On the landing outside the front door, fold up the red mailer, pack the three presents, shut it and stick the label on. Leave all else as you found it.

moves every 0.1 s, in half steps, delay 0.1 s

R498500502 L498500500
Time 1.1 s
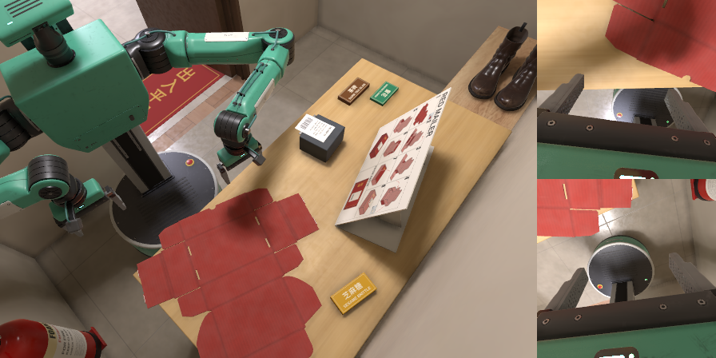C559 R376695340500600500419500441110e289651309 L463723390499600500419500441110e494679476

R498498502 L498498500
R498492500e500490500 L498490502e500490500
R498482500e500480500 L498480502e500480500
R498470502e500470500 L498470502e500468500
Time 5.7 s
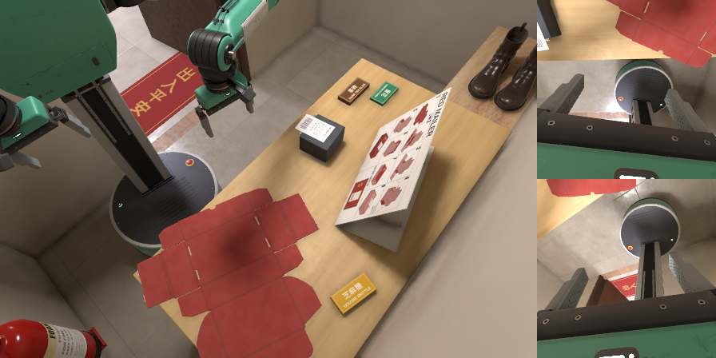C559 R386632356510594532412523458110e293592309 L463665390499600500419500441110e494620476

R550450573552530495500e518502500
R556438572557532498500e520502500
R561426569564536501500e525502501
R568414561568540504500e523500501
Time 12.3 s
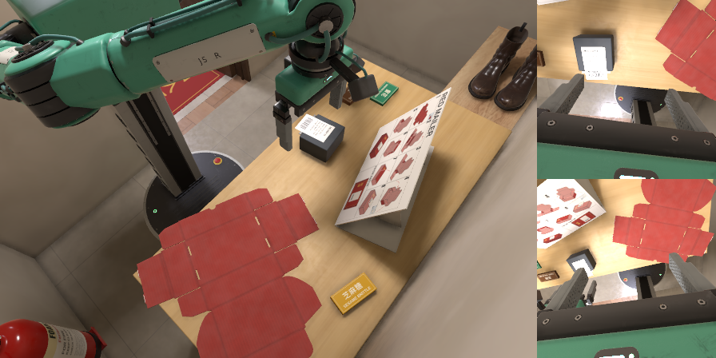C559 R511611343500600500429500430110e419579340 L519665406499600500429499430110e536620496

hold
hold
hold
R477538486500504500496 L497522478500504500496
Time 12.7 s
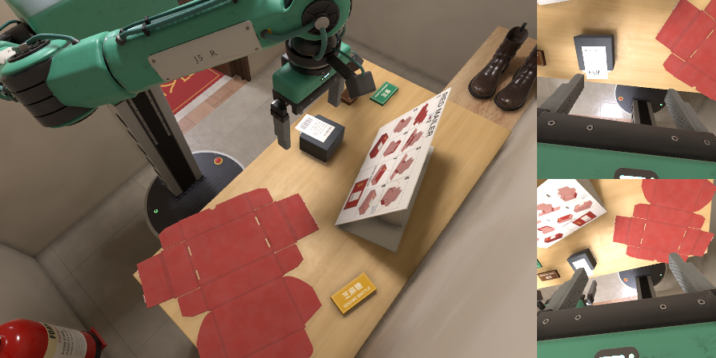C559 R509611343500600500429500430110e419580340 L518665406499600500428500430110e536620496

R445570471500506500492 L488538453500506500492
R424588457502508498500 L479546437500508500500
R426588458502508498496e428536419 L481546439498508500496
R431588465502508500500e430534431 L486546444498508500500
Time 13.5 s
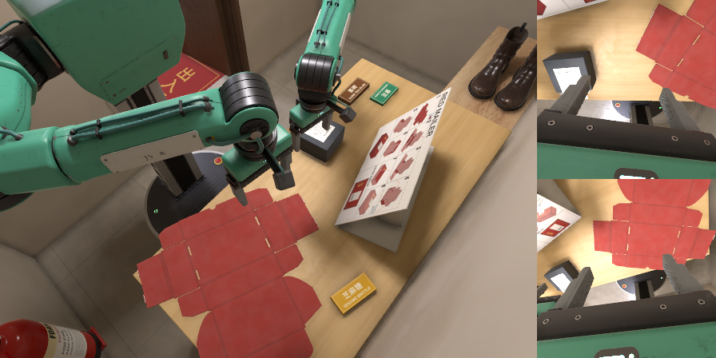C559 R484645329502600501421502438090e391594311 L513683383498600500421498438090e535629473

R431586465500506500496 L487544446498508500496
R434586467500508500500 L487546446498508500500
R434586467502508500497e439540470 L486548444498506500496
R433586465502508500500e433536473 L486548444498506500500
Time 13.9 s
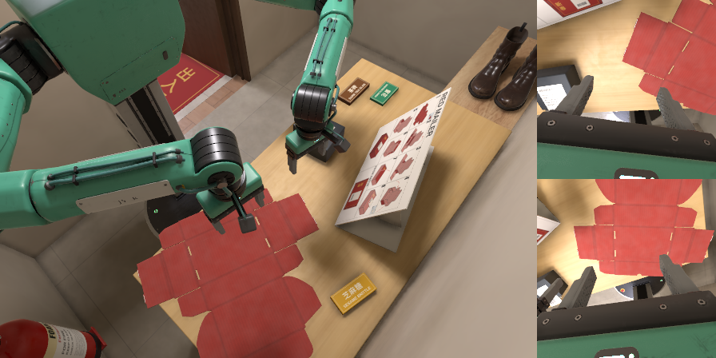C559 R472660322502600501419503442083e381601305 L511691373497600499418497442082e533632465

R431586465500508498496 L486546444498508500496
R432588467500508500500 L486544444498508500500
R434586467502508500496 L486546444498508500496
R434586467502506500500 L487548446498508500500e474520444
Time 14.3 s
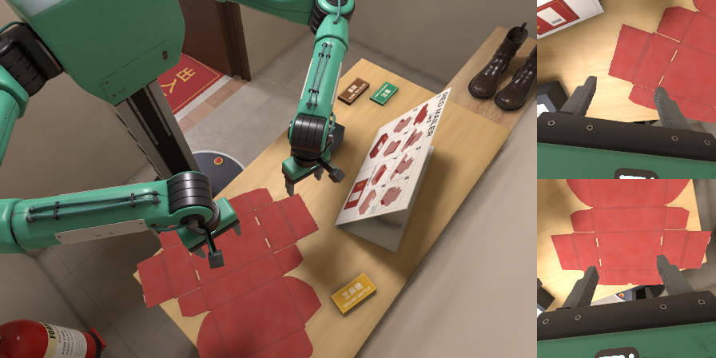C559 R457681314503600502415504447075e363612299 L508702359496600499415496447074e528639450

R433586465500506498496 L487546446498508500496e474514444
R434586467500508498500e443534493 L487546446498506500500e470518443
R434586467500508500496e446534497 L486546444498506500496
R436586466500508500500e451530498 L486546444498508500500
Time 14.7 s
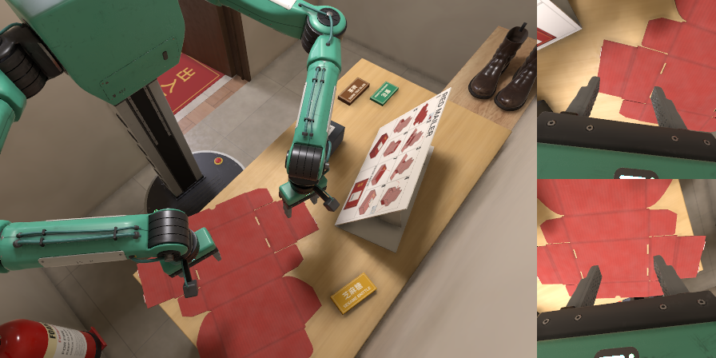C559 R445697307504600502413505451067e354618298 L506711349495600499413495451066e524641442

R433588465500508500496 L487546446498508500497
R433586465502508498500 L487546446498508500500
R436586466502508498497 L487548446498506500497
R441590469500506500500 L486552454498506500500
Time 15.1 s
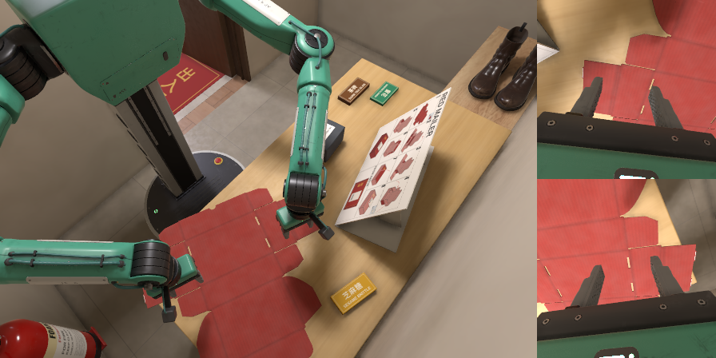C559 R431715300505600503410506456060e343625298 L503720337495600498410494456060e515647430

R450586476500506500500e478528504 L490554463498506500500
R471556488e493520504 L496536480
R489520496e498510502
Re500500500
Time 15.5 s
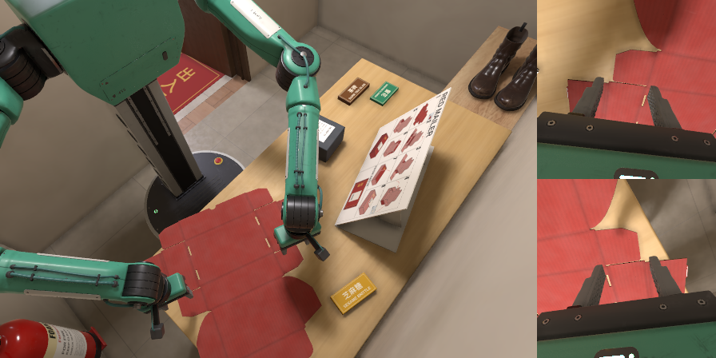C559 R423729295505600503409506459060e337631299 L501729330494600498409494459060e506651421

hold
hold
L500500500
hold
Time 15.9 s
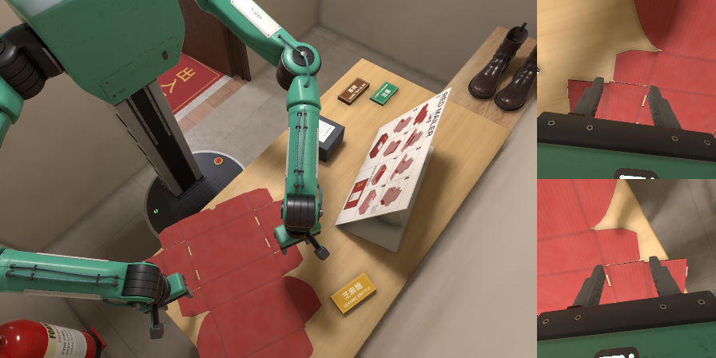C559 R423729295505600503409506459060e337631299 L501729330494600498409494459060e506651422

R503500504
R505500505
R503500504
hold
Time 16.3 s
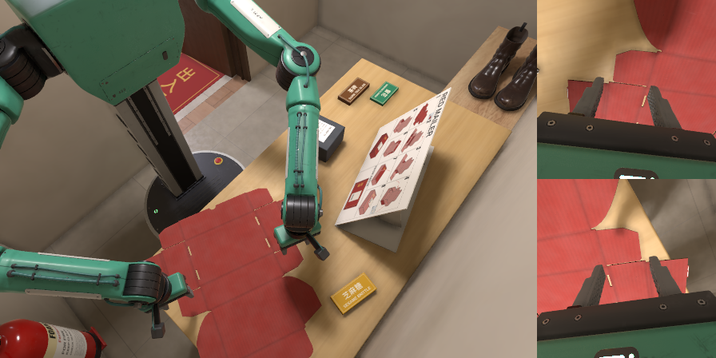C559 R423729295505600503409506459060e338631299 L501729330494600498409494459060e506651421

hold
R496532501 L497532505
R494564499 L496564509
R494582499498498500500 L495582507
R498574498 L496572503500498500500
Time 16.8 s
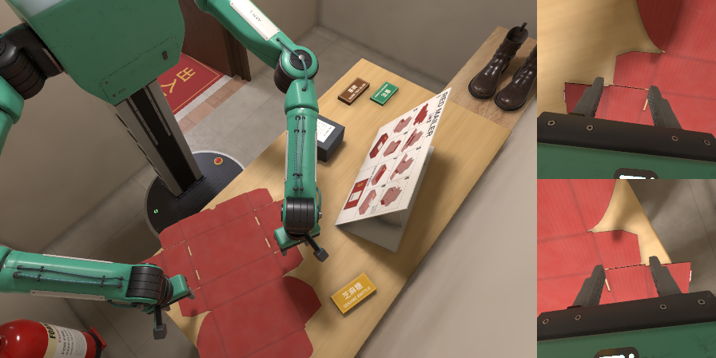C559 R423737295505600503409506459060e340636300 L501737331494600498409494459060e503657421

R498546502 L497546505
R498516502
hold
L500500502
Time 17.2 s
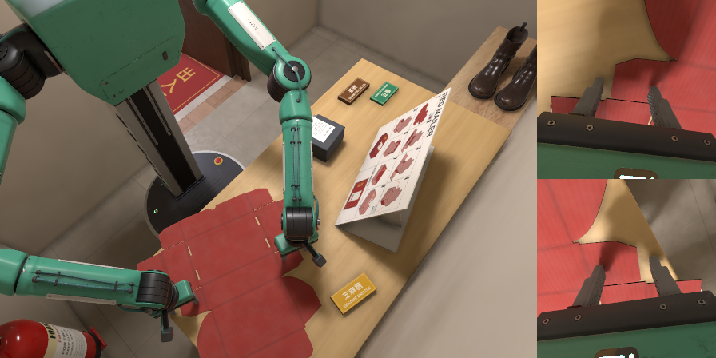C559 R422745295505600502409506459060e342639300 L501745331494600498409494459060e500660420

hold
hold
hold
hold
L499500504e502494498
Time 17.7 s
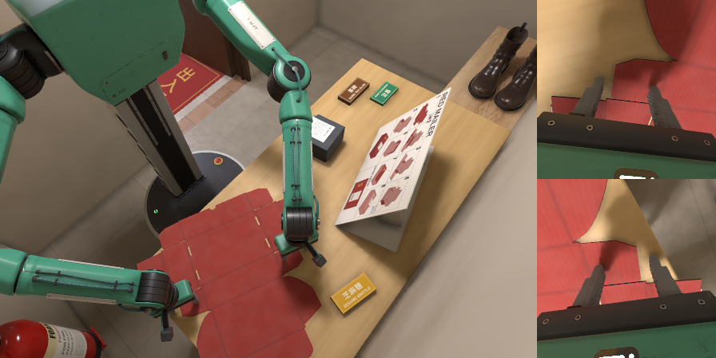C559 R422745295505600502409506459060e341639300 L501745331494600498409494458060e500660420

hold
hold
hold
R500504502 L498502502
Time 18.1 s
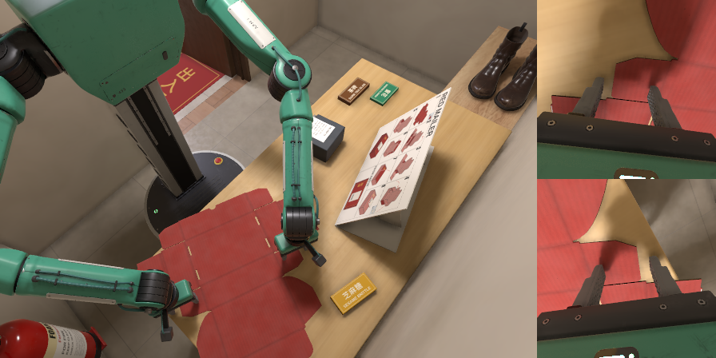C559 R422745295505600502409506459060e341639300 L501745331494600498409494458060e501659420

R500508502 L498506502
R500510502e508500500 L498510502
R498510500 L500512502
R498510500 L500512502
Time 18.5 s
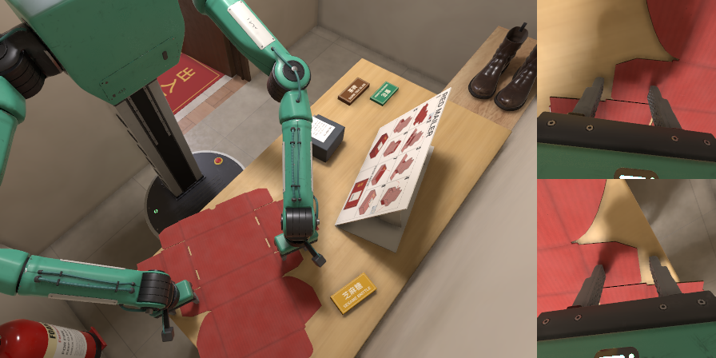C559 R423747295505600502409506459060e343640300 L501747331494600498409494458060e500660420

R498512502 L498512502
R498500502 L498498502
hold
hold
